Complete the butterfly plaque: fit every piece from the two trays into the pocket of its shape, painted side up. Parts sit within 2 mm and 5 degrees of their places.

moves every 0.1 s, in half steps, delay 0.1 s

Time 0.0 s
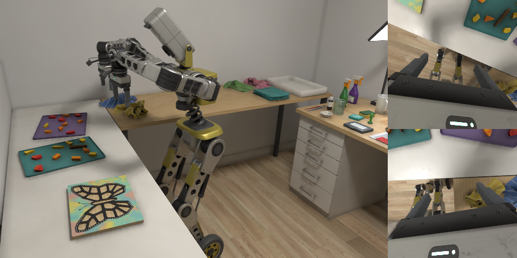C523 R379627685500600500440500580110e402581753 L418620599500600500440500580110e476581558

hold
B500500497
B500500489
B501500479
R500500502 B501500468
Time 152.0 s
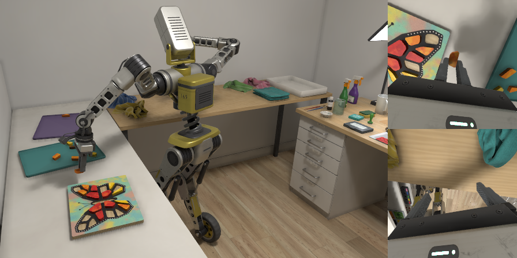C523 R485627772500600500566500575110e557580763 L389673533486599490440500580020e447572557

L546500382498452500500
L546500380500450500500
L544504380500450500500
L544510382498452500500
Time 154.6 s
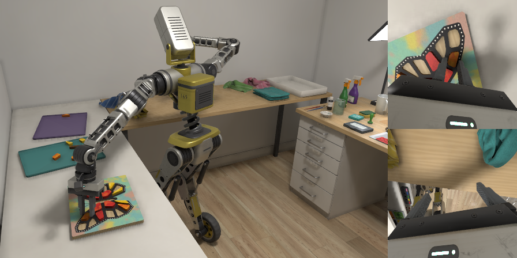C523 R485627772500600500566500575110e557580763 L410683479497599483401500517026e442602548

L500490500
L500470502
L495456507e504460504
L488456519500502500500e505452507
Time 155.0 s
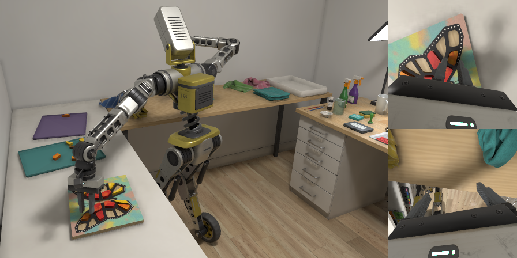C523 R485627772500600500566500575110e557580763 L410677480497599483401500517026e443597549

L474462537502506500500e505446511
L459468560504508500500e500438514
L445476580504510500518e494436517
L435486591504510498500e488446519
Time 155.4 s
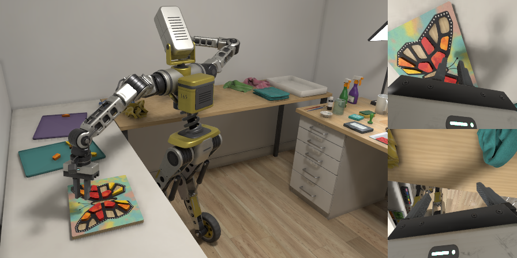C523 R485627772500600500566500575110e557580763 L401670492496599485403500523041e443584552

L431494597504512498500e478456518
L430498599504512500500
L432500599504512500500
L430500599504512498500
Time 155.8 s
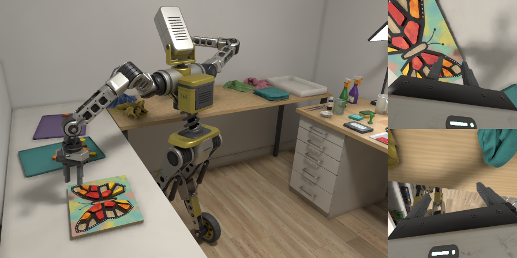C523 R485627772500600500566500575110e557580763 L386669513496599487405500531044e437575556

L431500597504512498500
L433500597504512498500
L432500599504512498500
L430500599506512499500
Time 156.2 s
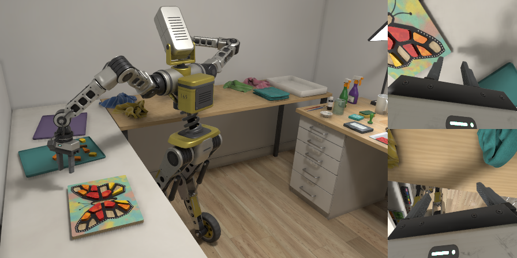C523 R485627772500600500566500575110e557580763 L371669535496599490408501540044e427572559

L431502597504512498500
L433502597504512498500
L432500599504512498500
L432500599504512498500
